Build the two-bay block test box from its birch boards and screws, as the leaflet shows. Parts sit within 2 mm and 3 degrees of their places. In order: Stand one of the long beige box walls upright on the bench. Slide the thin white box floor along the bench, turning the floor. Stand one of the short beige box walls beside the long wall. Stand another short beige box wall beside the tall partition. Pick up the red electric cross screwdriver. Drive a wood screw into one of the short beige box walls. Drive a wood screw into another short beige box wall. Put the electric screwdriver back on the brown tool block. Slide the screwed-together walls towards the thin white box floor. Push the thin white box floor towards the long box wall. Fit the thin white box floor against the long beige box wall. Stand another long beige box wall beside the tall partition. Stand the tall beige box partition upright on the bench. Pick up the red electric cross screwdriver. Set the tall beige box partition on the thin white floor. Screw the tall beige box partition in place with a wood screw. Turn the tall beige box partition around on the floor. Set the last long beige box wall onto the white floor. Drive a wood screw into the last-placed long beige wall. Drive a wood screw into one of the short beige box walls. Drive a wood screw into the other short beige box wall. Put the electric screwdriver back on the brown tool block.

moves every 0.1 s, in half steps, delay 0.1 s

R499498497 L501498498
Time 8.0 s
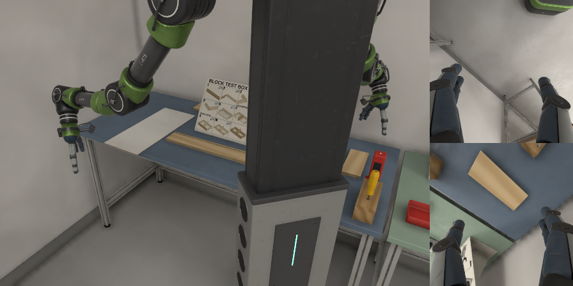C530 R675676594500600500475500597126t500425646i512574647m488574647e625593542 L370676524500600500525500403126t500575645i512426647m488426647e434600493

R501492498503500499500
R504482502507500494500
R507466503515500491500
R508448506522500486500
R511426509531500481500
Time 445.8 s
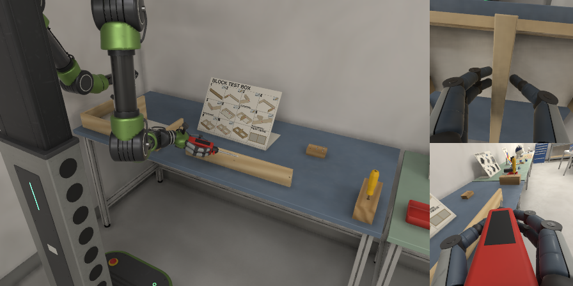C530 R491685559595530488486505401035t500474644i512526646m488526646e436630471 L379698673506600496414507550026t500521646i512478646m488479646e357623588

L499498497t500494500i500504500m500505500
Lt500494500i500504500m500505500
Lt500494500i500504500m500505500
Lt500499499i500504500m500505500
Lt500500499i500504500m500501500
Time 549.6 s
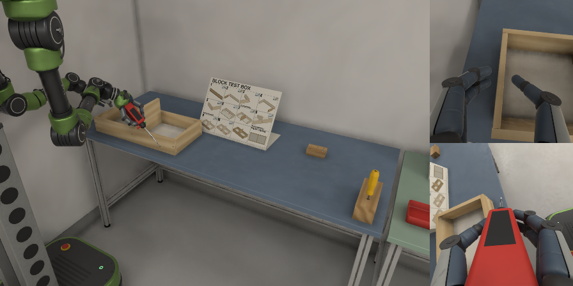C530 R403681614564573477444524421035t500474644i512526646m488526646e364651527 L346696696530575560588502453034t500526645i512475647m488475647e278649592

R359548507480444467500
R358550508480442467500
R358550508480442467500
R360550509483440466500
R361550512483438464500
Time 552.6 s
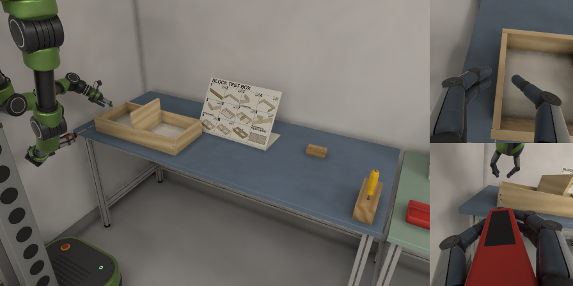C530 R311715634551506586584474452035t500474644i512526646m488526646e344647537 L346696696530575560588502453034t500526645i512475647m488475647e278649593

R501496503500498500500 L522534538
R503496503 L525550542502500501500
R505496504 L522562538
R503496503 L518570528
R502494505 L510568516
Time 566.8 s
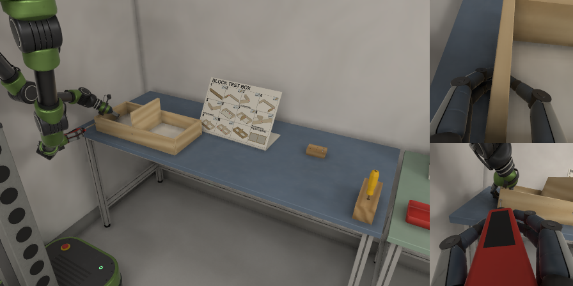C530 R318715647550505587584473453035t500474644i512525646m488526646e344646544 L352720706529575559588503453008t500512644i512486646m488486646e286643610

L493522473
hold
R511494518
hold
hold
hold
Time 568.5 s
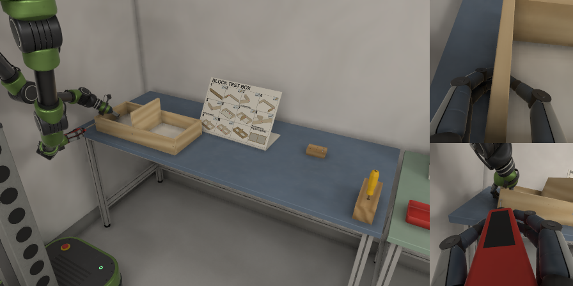C530 R318715647550505587584472453035t500474644i512526646m488526646e343645544 L352720706529575559588503453008t500511644i512486646m488486646e286643610

R506496507501500503500 L497506488
R503498503499500502500 L498504490503500499500
R500498500 L497502492
R498498495 L498500495
R494500489
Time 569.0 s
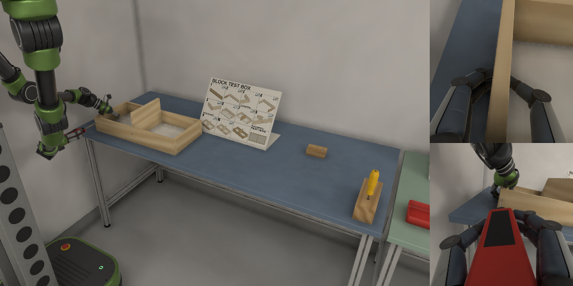C530 R318715647550505586584471453035t500474644i512526646m488526646e344646544 L352720707529576559588503453008t500511644i512486646m488486646e286643610

R488500477
R482500468500500500500 L498500495501500498500t500471482i500525488m500524488
R479498460 Lt500489495i500509497m500509497
R476498456 Lt500501500i500499500m500499500
R479498460 Lt500502500i500498500m500498500
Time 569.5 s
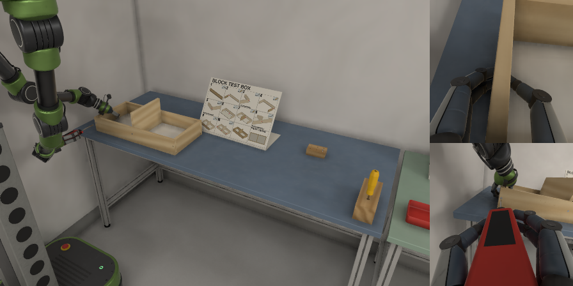C530 R314715640550505587584472453035t500474644i512526646m488526646e344647540 L352720707529576559588502453011t500513645i512486646m488485646e286643610

R484498467 Lt500502500i500497500m500497500
R490500478 Lt500503500i500496500m500496500
Lt500511500i500491500m500491500
Lm500493500
Lm500495500
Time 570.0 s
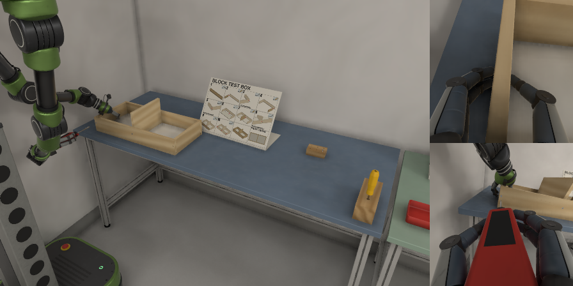C530 R312715636550505587584472453035t500474644i512526646m488526646e344647538 L351720706529576559588502453029t500523645i512477647m488477646e286643610

hold
hold
hold
R490498482 L497490492
R481498465 L494476489
R469498442 L492458483
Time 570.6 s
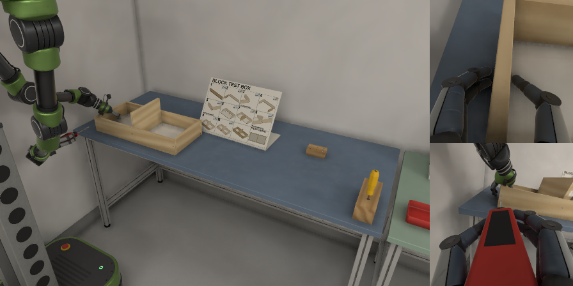C530 R310715634550505587584472453035t500474644i512526646m488526646e344647537 L351719706529576559588502453034t500526645i512475647m488475647e285644609

R463498431 L490444478
R465498432 L489428475
R471498443 L487416475
R482498463 L487404476
L488398477
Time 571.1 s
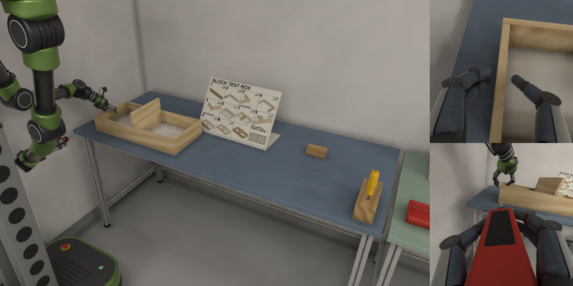C530 R303715621550505587584472453035t500474644i512526646m488526646e344648532 L349704701530575559588502453034t500526645i512475647m488475647e281647599

L489390480
L491388481
L491392481
L492404483
L495422487
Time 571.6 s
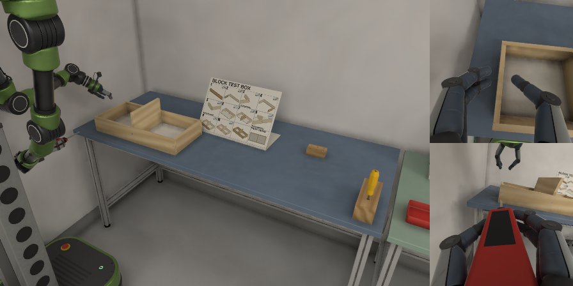C530 R303715621550505586584472453035t500474644i512526646m488526646e343648532 L346681697530575559588502453034t500526645i512475647m488475647e279649595

L496440489
L499464493
L500482496
hold
hold
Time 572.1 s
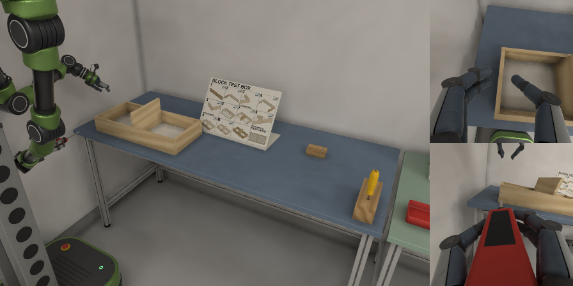C530 R303715621550505587584472453035t500474644i512526646m488526646e343648532 L346673696530575559588502453034t500526645i512475647m488475647e279649595

hold
R514486498502504505500 L492496483
R531474499504510511500 L483492466
R559458500507520519500 L469490442
R583448500511528525500 L459486425
R607444500515534531500 L448484406
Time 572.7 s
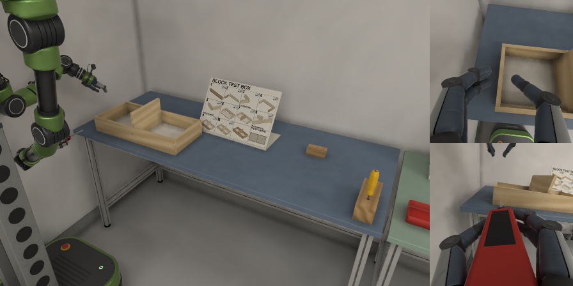C530 R312709621558507581581481444035t500474644i512526646m488526646e351650528 L341672689530575559588502453034t500526645i512475647m488475647e275650587

R623442499517540536500 L442484395
R632444500517544540500 L441484397
R636446500519544541500 L448486406
R638450501519546541500 L458488424
R640452502519546539500 L469490442
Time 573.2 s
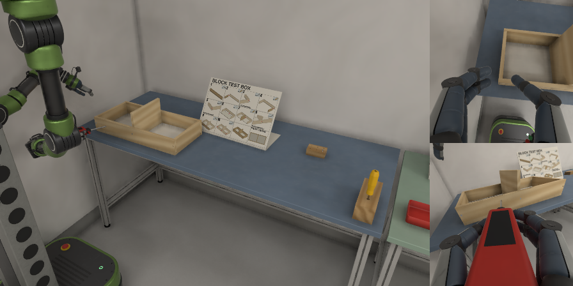C530 R340698622577519562561511421035t500474644i512526646m488526646e364651520 L330669668530575559588502453034t500526645i512475647m488475647e266651567

R640452502519546541500 L481494465
R642452502519546541500
R642454502520546542500
R642454502520546542500
R642456501519548541500
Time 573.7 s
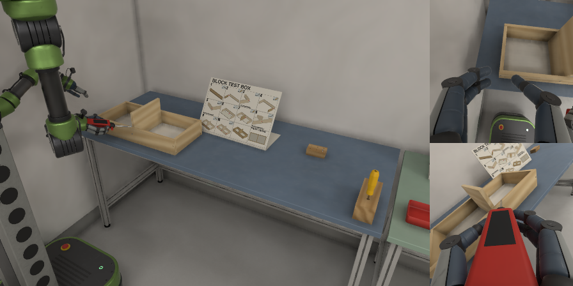C530 R372689622585538537523536410035t500474644i512526646m488526646e368651512 L327668664530575559588502453034t500526645i512475647m488475647e265651562

R643454503519548541500
R643456503519546541500
R643454503519546541500 L499498497
R644456501519546541500
R646456502519546541500
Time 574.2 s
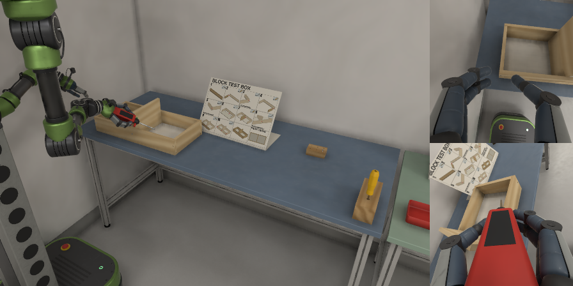C530 R403681622578561514478548415035t500474644i512526646m488526646e365651514 L327668664530575559588502453034t500526645i512475647m488475647e265651562

R646458502519546541500
R647458505519548541500
R648458503519548541500
R648458503520548542500
R649460501520546542500
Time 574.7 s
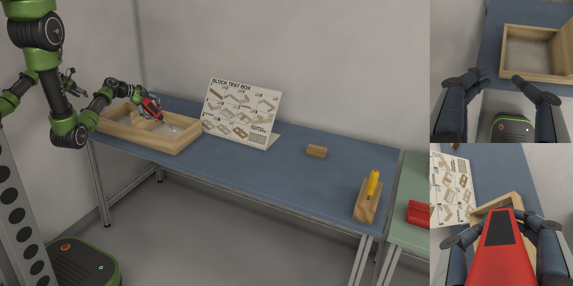C530 R434673623557582500436544437035t500474644i512526646m488526646e368651530 L327668664530575559588502453034t500526645i512475647m488475647e265651562

R650460502519546541500
R651462500519546541500
R651464500519546541500
R651466500520546544500
R649470499519546541500
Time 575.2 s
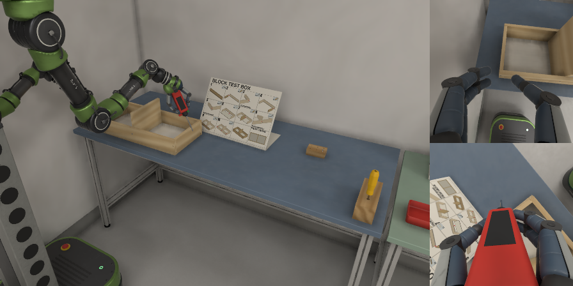C530 R466667623527596498408525470035t500474644i512526646m488526646e388643551 L327668664530575559588502453034t500526645i512475647m488475647e265651562

R641476498518544539500
R627486496517540536500
R601494495514532528500
R572500495511524520500
R538500498506514511500
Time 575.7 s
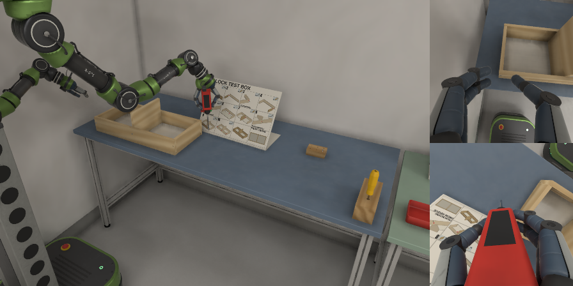C530 R492665623501600504400502499035t500474644i512526646m488526646e411627562 L328668664530575559588502453034t500526645i512475647m488475647e265651562

R516498498
hold
hold
R496496498501500498500
hold
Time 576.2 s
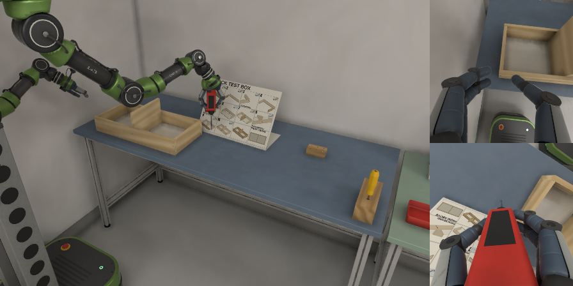C530 R494666623499600506400499501035t500474644i512526646m488526646e414625563 L327668664530575559588502453034t500526645i512475647m488475647e265651562

hold
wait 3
R496494500 L496500500
L494500499
R496494500
hold
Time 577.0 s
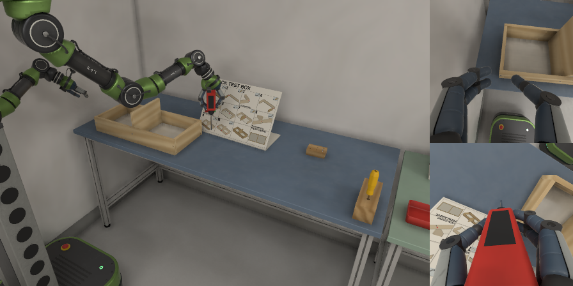C530 R494666623500600506400500501035t500474644i512526646m488526646e413625563 L327668664530575559588502453034t500526645i512475647m488475647e265651562

hold
hold
B502496500
B504490500
B507482500
R503500497 B510474500
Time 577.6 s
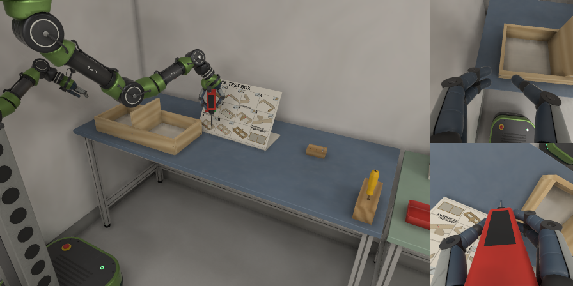C530 R496665623500600506400500501035t500474644i512526646m488526646e418625562 L329668664530575559588502453034t500526645i512475647m488475647e269651561

B513467501
B516461501
B518455501
B520450500
B522445501
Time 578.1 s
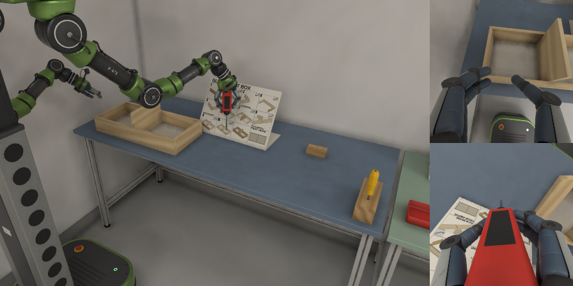C530 R518666621500600506400500501035t500474644i512526646m488526646e441625559 L351668661530575559588502453034t500526645i512475647m488475647e292651558

Ri500466485 B524441501
B525438501
B526436500
B527435501
B527434501
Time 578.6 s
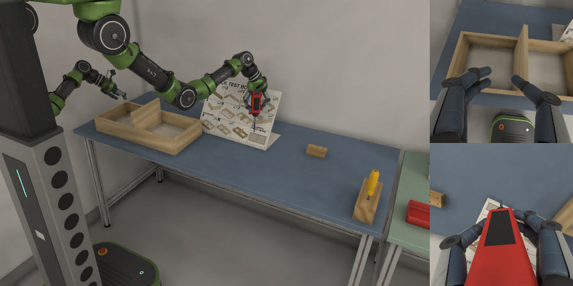C530 R553666616500600506400500501035t500474644i512526646m488526646e477625554 L386668655529575559588502453034t500526645i512475647m488475647e328651553

B526434501
B526435501
B525437501
B524440500
B522444500
